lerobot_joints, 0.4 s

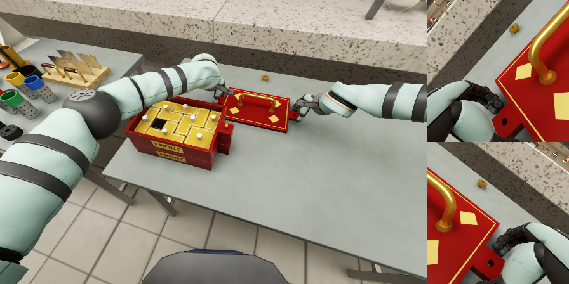R joints 99 70 -107 96 -138 42 -98, 636 -273 14, 5 20 -98, 97 -25 0, 48, tips 12 9 104, 20 70 105, 5 69 105. L joints 93 24 -77 52 77 -59 59, 711 7 14, 0 -1 -100, -97 26 0, 48, tips 13 -9 105, 20 -70 105, 6 -69 106. Torso joints 154. Base. Camera 203 2 472, 56 3 -83, 4 -100 -1
{"right_j1.pos": 99.3, "right_j2.pos": 70.2, "right_j3.pos": -106.5, "right_j4.pos": 95.9, "right_j5.pos": -137.8, "right_j6.pos": 42.3, "right_j7.pos": -98.0, "right_grip.pos": 60, "right_thumb_x.pos": 12.4, "right_thumb_y.pos": 8.8, "right_thumb_z.pos": 104.5, "right_index_x.pos": 19.9, "right_index_y.pos": 69.9, "right_index_z.pos": 104.8, "right_middle_x.pos": 5.1, "right_middle_y.pos": 69.4, "right_middle_z.pos": 105.0, "left_j1.pos": 93.3, "left_j2.pos": 23.9, "left_j3.pos": -77.1, "left_j4.pos": 52.3, "left_j5.pos": 77.4, "left_j6.pos": -59.0, "left_j7.pos": 59.0, "left_grip.pos": 59, "left_thumb_x.pos": 12.8, "left_thumb_y.pos": -9.3, "left_thumb_z.pos": 104.6, "left_index_x.pos": 20.1, "left_index_y.pos": -69.6, "left_index_z.pos": 105.4, "left_middle_x.pos": 5.7, "left_middle_y.pos": -69.3, "left_middle_z.pos": 105.7, "t1.pos": 154.1, "forward.pos": 0.0, "left.pos": 0.0, "turn_left.pos": 0.0}

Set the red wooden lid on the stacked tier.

{"right_j1.pos": 99.3, "right_j2.pos": 70.2, "right_j3.pos": -106.6, "right_j4.pos": 95.9, "right_j5.pos": -137.7, "right_j6.pos": 42.3, "right_j7.pos": -98.0, "right_grip.pos": 44, "right_thumb_x.pos": 12.5, "right_thumb_y.pos": 15.9, "right_thumb_z.pos": 104.5, "right_index_x.pos": 19.9, "right_index_y.pos": 62.4, "right_index_z.pos": 104.8, "right_middle_x.pos": 5.2, "right_middle_y.pos": 62.9, "right_middle_z.pos": 105.0, "left_j1.pos": 93.3, "left_j2.pos": 23.9, "left_j3.pos": -77.0, "left_j4.pos": 52.3, "left_j5.pos": 77.4, "left_j6.pos": -59.0, "left_j7.pos": 59.0, "left_grip.pos": 43, "left_thumb_x.pos": 12.9, "left_thumb_y.pos": -15.4, "left_thumb_z.pos": 104.6, "left_index_x.pos": 20.1, "left_index_y.pos": -62.1, "left_index_z.pos": 105.4, "left_middle_x.pos": 5.7, "left_middle_y.pos": -60.6, "left_middle_z.pos": 105.8, "t1.pos": 154.1, "forward.pos": 0.0, "left.pos": -0.1, "turn_left.pos": 0.0}
